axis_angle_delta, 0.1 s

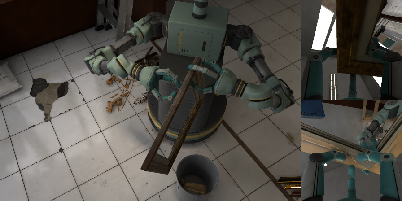R 539 -1 985, 25 97 3, -85 20 49, 30, tips 0 -23 132, 20 11 132, -20 11 132. L 465 39 1009, -26 -97 1, 48 -14 -87, 76, tips 0 46 146, 34 -24 146, -45 -21 147. Camera 1131 64 1713, -57 -16 -81, -26 97 -1

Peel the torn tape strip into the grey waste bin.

right position: 0.2 0.2 0.1; gripper: 2.8; thumb: 0.0 0.0 0.0; index: -0.1 0.0 0.0; middle: 0.2 -0.1 0.0
left position: 0.0 0.0 0.1; rotation: -0.21 -0.98 0.01 1.0; gripper: 6.1; thumb: 0.0 -3.7 -1.2; index: -4.0 2.8 -2.3; middle: 4.8 2.2 -2.0
